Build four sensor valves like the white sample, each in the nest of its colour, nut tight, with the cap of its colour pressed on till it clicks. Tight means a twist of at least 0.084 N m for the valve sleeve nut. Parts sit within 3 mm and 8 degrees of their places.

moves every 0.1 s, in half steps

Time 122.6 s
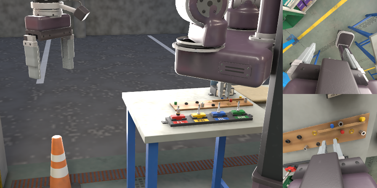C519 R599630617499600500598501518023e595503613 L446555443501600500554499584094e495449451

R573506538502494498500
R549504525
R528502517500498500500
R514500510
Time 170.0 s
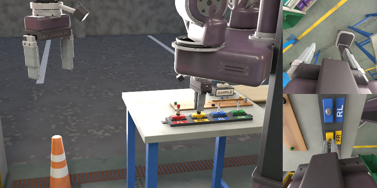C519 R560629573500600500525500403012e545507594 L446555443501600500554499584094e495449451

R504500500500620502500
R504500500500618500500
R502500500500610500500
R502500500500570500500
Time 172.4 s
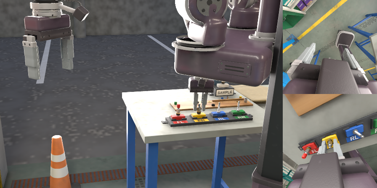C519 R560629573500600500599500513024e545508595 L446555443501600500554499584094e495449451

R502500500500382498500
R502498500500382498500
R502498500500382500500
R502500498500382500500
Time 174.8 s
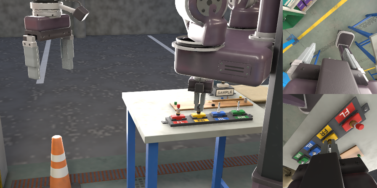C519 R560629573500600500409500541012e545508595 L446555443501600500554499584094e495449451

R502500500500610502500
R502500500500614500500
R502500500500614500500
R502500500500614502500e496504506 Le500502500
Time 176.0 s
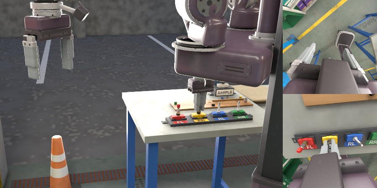C519 R560629573500600500598500521012e545508595 L446555443501600500554499584094e495449451

R502498500500614502500
R502498500500614502500
R502498500500616502500
R502498500500614502500
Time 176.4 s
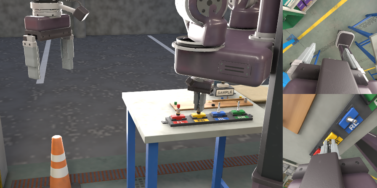C519 R560629573500600500581500442013e545508595 L446555443501600500554499584094e495449451

R502498498500616502500
R502500498500608502500
R502500500500568500500
R502498500500526500500
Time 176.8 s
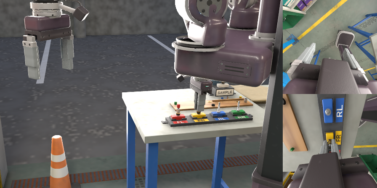C519 R560630573500600500533500406014e545508594 L446555443501600500554499584094e495449451

hold
hold
R502500500500500500510
hold
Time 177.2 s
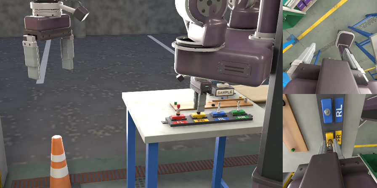C519 R560630573500600500532500405023e545508594 L446555443501600500554499584094e495449451

hold
R502498498
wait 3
R502482500
R506462502500496500500
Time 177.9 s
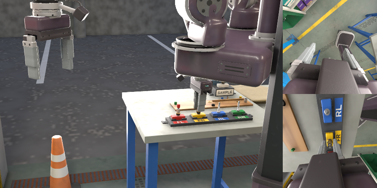C519 R560628573500600500532500405023e545506594 L446555443501600500554499584094e495449451

R528444517500478500500
R555440537500456500500
R583468556500432500500
R602502569500416498500
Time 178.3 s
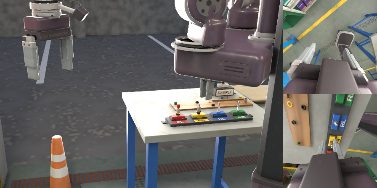C519 R570618580499600500558501419023e563495602 L446556442501600500554499584094e495449451

R608520579500408496500
R602522583500410496500
R598520586500416498500
R594520588500426498500
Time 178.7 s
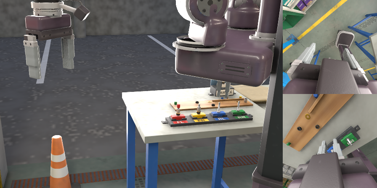C519 R591623597499600500596501471023e593496607 L446555443501600500554499584094e495449451

R590522592502446496500
R584522596502466498500
R578520596500478498500
R570518592500484498500
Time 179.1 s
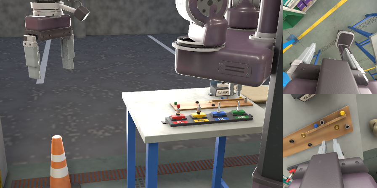C519 R609628616500600499600500500023e606501609 L446555443501600500554499584094e495449451

R558514583502480500500
R550512569502474500500
R537508549502476498500
R525504529502482498500
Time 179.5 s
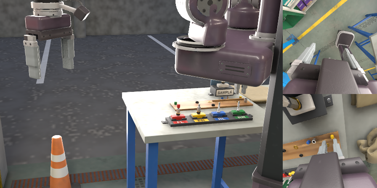C519 R620631631499600499599501516023e611508610 L446555443501600500554499584094e495449451

R510500514502488498500
hold
hold
R500498498
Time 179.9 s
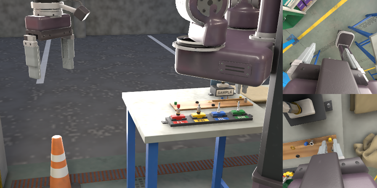C519 R622631633500600500598500521023e611509610 L446555443501600500554500584094e495449451

hold
hold
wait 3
R500512496 Le508508502
R500522496
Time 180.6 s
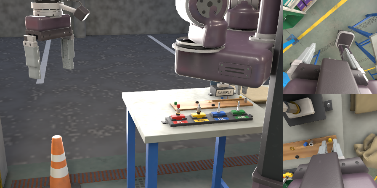C519 R621634633500600500598500521023e612510610 L446556443501600500554500584094e495450451

R500524496500498502500
R500518498
R500512496
hold
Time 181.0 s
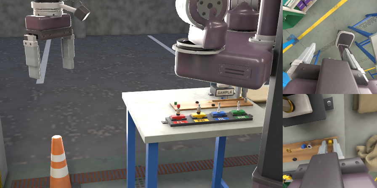C519 R622637633499600500597501522023e612514610 L446555443501600500554500584094e496451451

hold
R500498498500500500477
hold
hold
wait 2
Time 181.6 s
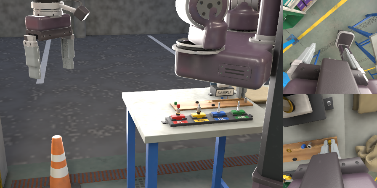C519 R622637633499600500597501522011e612514610 L446555443501600500554500584094e496451451

hold
R500482498
R494462492
R471450471
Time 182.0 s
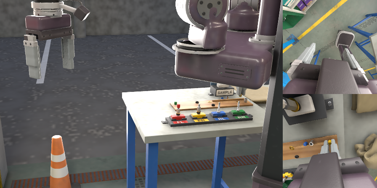C519 R620632632500600500597500522011e612510610 L446555443501600500554500584094e496451451

R445450443
R424458424
R414468412498498500500
R408474408e438462498 Le500502500
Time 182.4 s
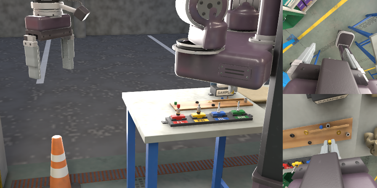C519 R604624616500600501597500523011e603498608 L446555443501600500554500584094e496451451

R408474408e430468498 Le500504500
R408474410
R408474408
R408474406498498502500
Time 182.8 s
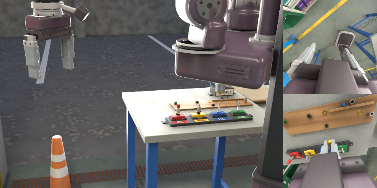C519 R585618597501600500597499523011e586492607 L446555443501600500554500584094e496451452

R408474406
R410476410500498502500
R414476414
R426480426
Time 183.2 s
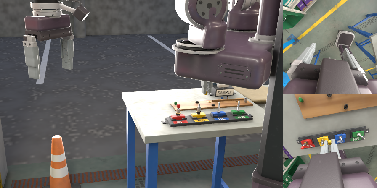C519 R566613579502600501597498524011e560489599 L446555443501600500554500584094e496451452

R442488439498498504500
R467502465
R488514482
R498514496
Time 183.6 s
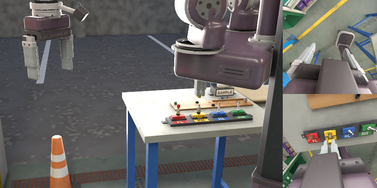C519 R560614573500600500597500525011e547490591 L446556442501600500554499584094e496451452

hold
hold
hold
R504506496
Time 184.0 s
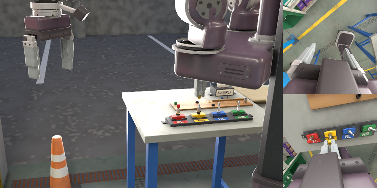C519 R560614573500600500597500525011e546491591 L446555443501600500554499584094e496451451

R506514496
R506516498
R504516500500500502500
R502518500
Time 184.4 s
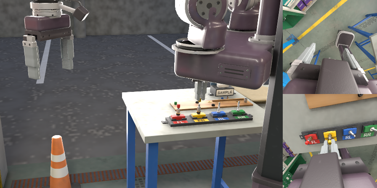C519 R560618573499600500597501525011e546495593 L446555443501600500554499584094e496451451

R502520500
R502518500
R502514498
R502512500
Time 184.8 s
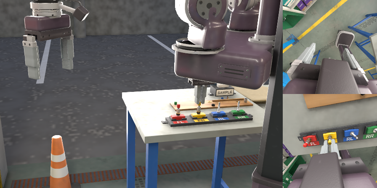C519 R560622573499600500597501525011e546499593 L446555443501600500554499584094e496451451

R502512500
R502510500
R502510500
hold
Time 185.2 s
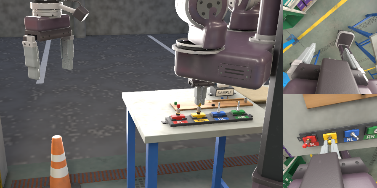C519 R560623573499600500597501525012e546500594 L446555442501600500554499584094e496451451

R502508500
R502504500
R502498500
R502494500
